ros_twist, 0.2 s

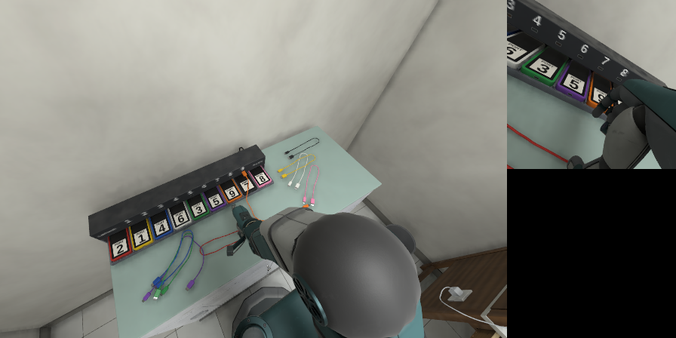R 45 481 70, -15 15 -98, 22 97 12, 42, tips 15 8 117, 15 86 119, 6 44 75. Base. Head 60 55. Camera -23 236 784, 29 50 -82, 87 -50 0

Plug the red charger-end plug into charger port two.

twist: {linear: {x: 0.000, y: 0.000, z: 0.000}, angular: {x: 0.00, y: 0.00, z: 0.00}}
gripper: {position: 0.042}
thumb: {thumb_x: 0.000, thumb_y: 0.000, thumb_z: 0.000}
index: {index_x: 0.000, index_y: 0.000, index_z: 0.000}
middle: {middle_x: 0.000, middle_y: 0.000, middle_z: 0.000}
cmd_vel: {linear: {x: 0.203, y: 0.000}, angular: {z: 0.01}}
head: {pan: 0.00, tilt: 0.00}
